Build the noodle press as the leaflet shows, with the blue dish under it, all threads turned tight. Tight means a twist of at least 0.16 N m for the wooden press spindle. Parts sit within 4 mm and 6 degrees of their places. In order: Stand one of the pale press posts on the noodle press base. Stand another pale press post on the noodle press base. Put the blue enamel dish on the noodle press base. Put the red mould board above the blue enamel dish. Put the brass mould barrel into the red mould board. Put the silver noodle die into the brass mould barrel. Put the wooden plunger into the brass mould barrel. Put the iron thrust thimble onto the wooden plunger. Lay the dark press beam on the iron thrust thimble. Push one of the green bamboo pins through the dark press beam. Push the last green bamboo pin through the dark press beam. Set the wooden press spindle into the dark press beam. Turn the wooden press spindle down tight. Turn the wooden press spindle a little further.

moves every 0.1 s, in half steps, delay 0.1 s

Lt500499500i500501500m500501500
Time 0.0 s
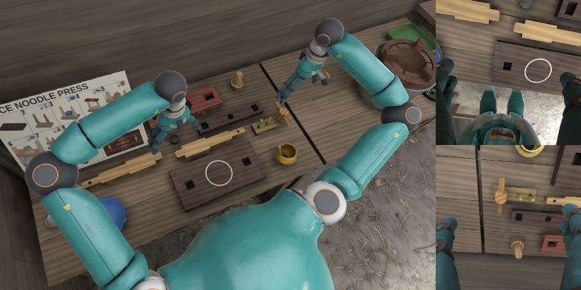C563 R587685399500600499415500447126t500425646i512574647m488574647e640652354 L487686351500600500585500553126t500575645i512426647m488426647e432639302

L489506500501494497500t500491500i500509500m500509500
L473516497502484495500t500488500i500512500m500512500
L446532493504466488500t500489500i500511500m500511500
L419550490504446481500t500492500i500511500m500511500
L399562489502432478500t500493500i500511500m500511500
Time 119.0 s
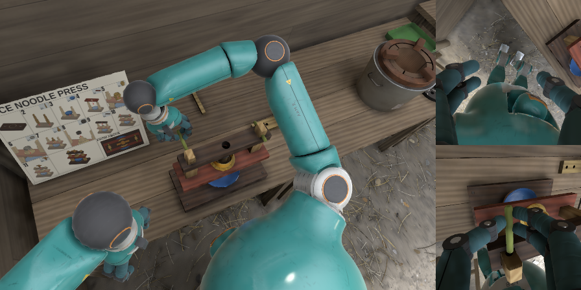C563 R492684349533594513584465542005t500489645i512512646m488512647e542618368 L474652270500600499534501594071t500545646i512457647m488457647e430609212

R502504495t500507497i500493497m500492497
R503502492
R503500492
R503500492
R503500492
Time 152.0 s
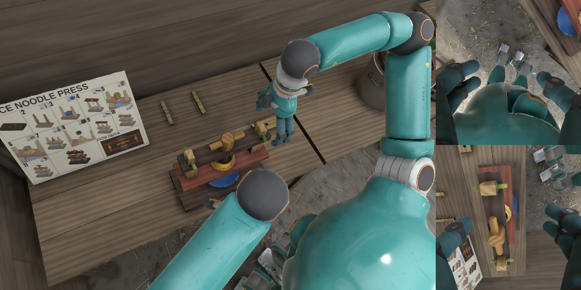C563 R551656346501600499540499408089t500446645i512553647m488553647e618604377 L526652279500600499534501594071t500545646i512457647m488457647e482609222

hold
hold
hold
hold
hold
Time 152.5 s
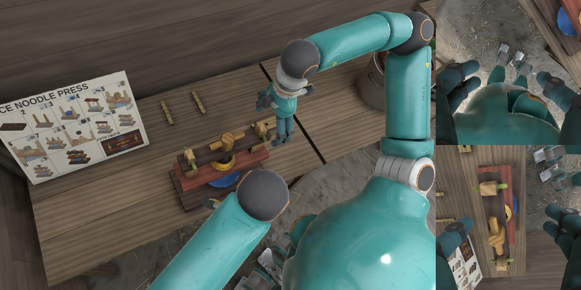C563 R551657346501600499540499408089t500446645i512553647m488553647e618604377 L526652279500600499534501594071t500545646i512457647m488457647e482609222

done
